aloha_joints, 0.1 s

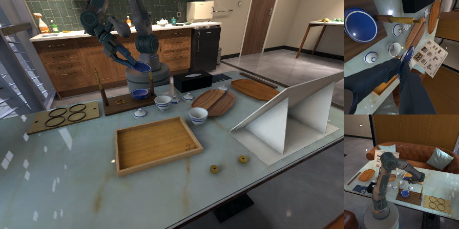R joints 72 10 124 52 67 -41, 318 -302 970, 66 35 -67, 59 32 74, 4. Torso joints 56. Base. Camera 988 -703 1187, -60 57 -56, 71 71 -3
[1.259, 0.183, 2.172, 0.912, 1.177, -0.722, 0.04, 0.056, 0.000, 0.000, 0.000]

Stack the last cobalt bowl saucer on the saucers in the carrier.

[1.348, 0.236, 2.235, 0.919, 1.149, -0.851, 0.00, 0.056, 0.000, 0.000, 0.000]
